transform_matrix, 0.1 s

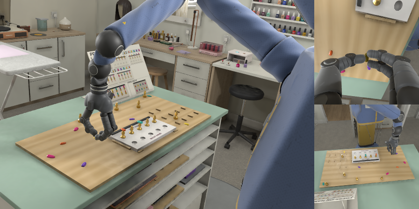R 717 43 885, 1 1 -100, -100 2 -1, 3, tips 0 -14 159, 15 9 160, -15 13 161. Base. Camera 88 861 1443, 40 -83 -37, -88 -47 9
matrix: -0.024 -1.000 0.008 0.717 -1.000 0.024 0.006 0.043 -0.006 -0.008 -1.000 0.885; gripper: 0.003; thumb: 0.000 -0.014 0.159; index: 0.015 0.009 0.160; middle: -0.015 0.013 0.161
base: 0.000 0.000 0.000

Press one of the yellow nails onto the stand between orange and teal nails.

matrix: 0.336 -0.942 0.005 0.710 -0.942 -0.336 0.008 -0.009 -0.006 -0.007 -1.000 0.885; gripper: 0.001; thumb: 0.000 -0.014 0.158; middle: -0.015 0.011 0.160
